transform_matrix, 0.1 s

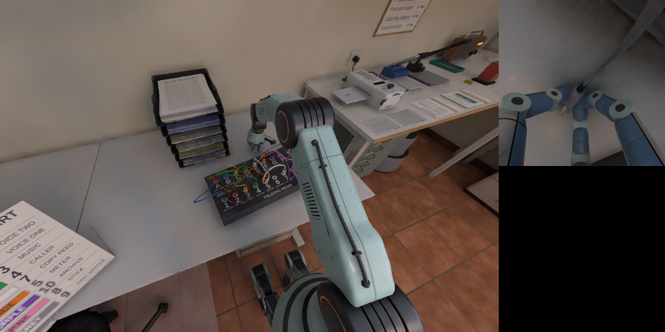R 637 -56 744, 14 3 -99, -17 99 0, 7, tips 0 -23 145, 4 1 146, -6 1 147. Base. Camera 53 185 1394, 58 -21 -79, -34 -94 0
matrix: -0.976 -0.166 0.144 0.637 -0.164 0.986 0.027 -0.056 -0.146 0.003 -0.989 0.744; gripper: 0.007; thumb: 0.000 -0.023 0.145; index: 0.004 0.001 0.146; middle: -0.006 0.001 0.147
base: 0.000 0.000 0.000

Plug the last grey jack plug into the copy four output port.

matrix: -0.976 -0.168 0.139 0.637 -0.165 0.986 0.029 -0.056 -0.142 0.005 -0.990 0.746; gripper: 0.016; thumb: 0.000 -0.009 0.139; index: -0.017 -0.010 0.131; middle: 0.018 -0.011 0.130
